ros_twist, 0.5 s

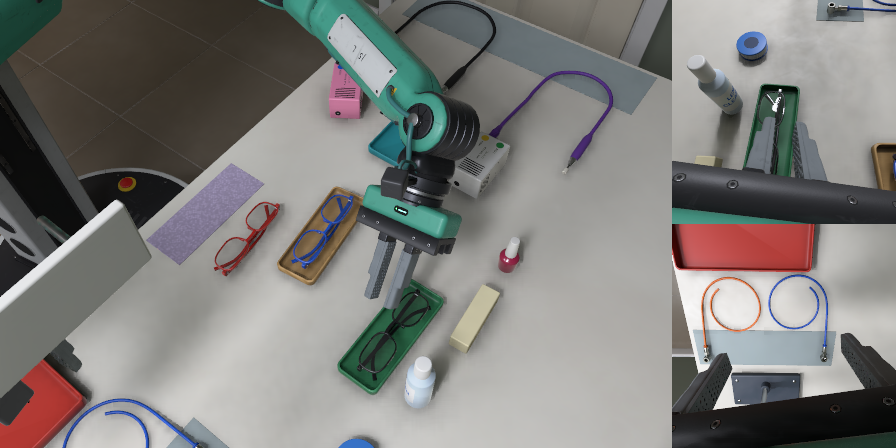R 557 -414 190, 0 0 -100, 0 100 0, 110. L 777 -99 76, 1 -72 -69, -96 18 -20, 18. Camera 917 -439 756, -29 49 -82, 89 45 -4

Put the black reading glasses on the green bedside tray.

right_twist: {linear: {x: 0.000, y: 0.000, z: 0.000}, angular: {x: 0.00, y: 0.00, z: 0.00}}
right_gripper: {position: 0.110}
left_twist: {linear: {x: -0.061, y: 0.084, z: 0.114}, angular: {x: -0.01, y: 0.00, z: 0.01}}
left_gripper: {position: 0.070}
